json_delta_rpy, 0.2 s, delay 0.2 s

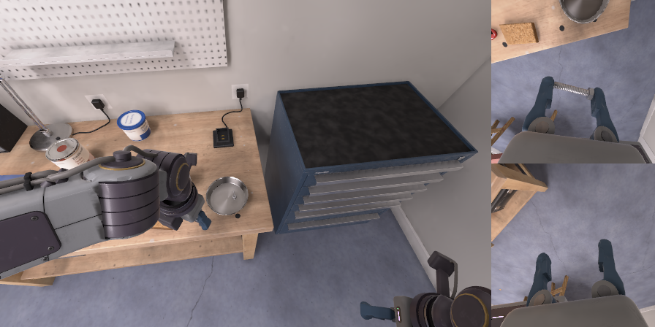R 270 -230 263, 0 0 -100, 0 -100 0, 72. L 339 169 274, 0 -1 -100, -11 -99 1, 56. Base. Camera 229 18 690, 54 15 -83, 26 -96 0

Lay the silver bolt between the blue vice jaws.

{"left": {"grip": 0.64}, "base": {"forward": 20.7, "left": 36.8, "turn_left": 4.1}}
